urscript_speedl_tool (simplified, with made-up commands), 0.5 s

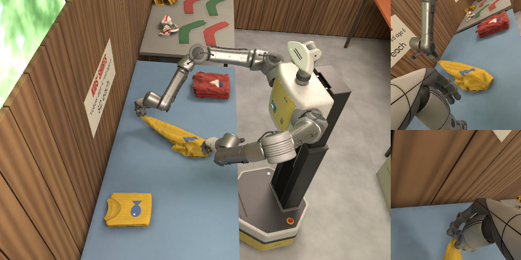R -254 1497 1451, 0 100 0, -60 0 80, 0, tips 21 62 128, 29 62 137, 5 45 129, -11 52 132. L 146 1373 1076, 0 100 0, 60 0 -80, 40, tips 14 -22 134, 25 -78 135, 7 -79 135, -12 -79 131. Base. Camera 1590, 3 74 67, 100 -4 0

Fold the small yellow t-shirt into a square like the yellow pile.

right: speedl(in_tool([0.000, 0.001, 0.000, 0.00, 0.00, 0.00]), a=5)
right: rq_move(255)
right: set_thumb([0.000, 0.000, 0.000])
right: set_index([0.000, 0.000, 0.000])
right: set_middle([0.000, 0.000, 0.000])
right: set_ring([0.000, 0.000, 0.000])
left: speedl(in_tool([0.068, -0.089, 0.066, -0.01, 0.00, -0.12]), a=5)
left: rq_move(155)
left: set_thumb([0.000, 0.000, 0.000])
left: set_index([0.000, 0.000, 0.000])
left: set_middle([0.000, 0.000, 0.000])
left: set_ring([0.000, 0.000, 0.000])
set_base([0.000, 0.000, 0.000])
